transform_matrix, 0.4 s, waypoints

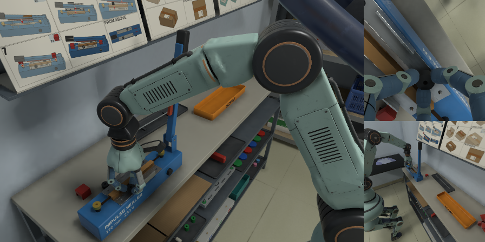R 450 158 927, 0 0 -100, -39 92 0, 16, tips 0 -15 146, 15 9 146, -13 7 146. Base. Camera 51 494 1489, 47 -68 -57, -82 -58 1
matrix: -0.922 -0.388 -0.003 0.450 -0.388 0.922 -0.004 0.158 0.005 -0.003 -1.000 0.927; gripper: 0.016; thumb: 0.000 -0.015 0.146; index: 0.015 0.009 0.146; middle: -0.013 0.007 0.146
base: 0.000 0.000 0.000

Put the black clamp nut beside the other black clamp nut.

matrix: -0.922 -0.388 -0.003 0.450 -0.388 0.922 -0.004 0.158 0.005 -0.003 -1.000 0.929; gripper: 0.001; thumb: 0.000 0.001 0.136; index: -0.008 -0.004 0.130; middle: 0.010 -0.005 0.131
